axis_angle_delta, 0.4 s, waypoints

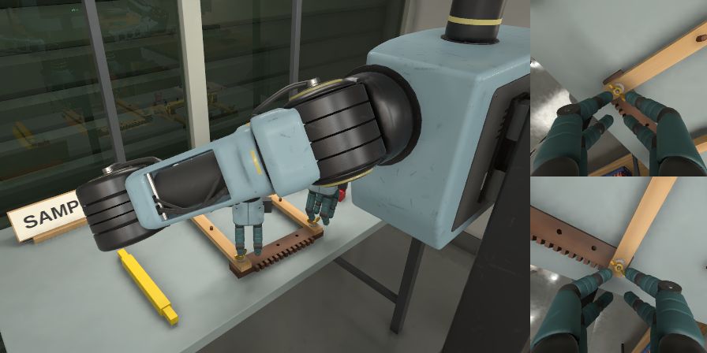R 333 -82 71, 1 1 -100, 38 -92 0, 15, tips 18 -15 131, 19 15 131, -19 15 131, -19 -15 130. L 357 129 72, 0 0 -100, 79 -62 0, 15, tips 19 16 131, 19 -15 131, -19 -15 131, -19 15 131. Base. Camera -173 542 641, 65 -57 -50, -65 -76 1

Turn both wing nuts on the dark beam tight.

right position: 0.3 -0.3 -1.6; rotation: -0.01 0.01 1.00 10.8; thumb: 0.0 0.0 0.0; index: 0.0 0.0 0.0; middle: 0.0 0.0 0.0; ring: 0.0 0.0 0.0
left position: 0.3 -0.3 -1.8; rotation: 0.00 0.00 1.00 10.8; thumb: 0.0 0.0 0.0; index: 0.0 0.0 0.0; middle: 0.0 0.0 0.0; ring: 0.0 0.0 0.0
base: 0.0 0.0 0.0
